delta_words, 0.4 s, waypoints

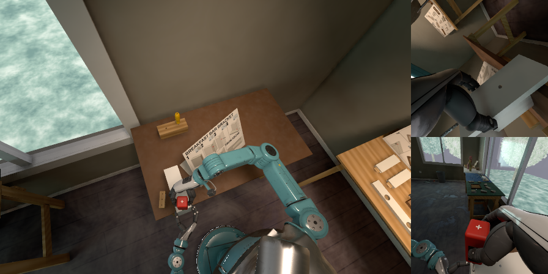R -35 806 107, -4 83 -56, -99 2 11, 35, tips 11 21 123, 22 70 125, 5 73 126. L -33 1054 102, -37 8 93, -93 -1 -37, 69, tips 16 -6 124, 21 -90 125, 5 -90 125. Base. Camera 1910, 7 89 45, 100 -7 0

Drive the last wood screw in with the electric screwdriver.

R down 13 away 2 cw 1 close 14t508543483i498471489m501483495 L near 1 tipaway 0 close 14t504452488i499533496m500518497 B500500500
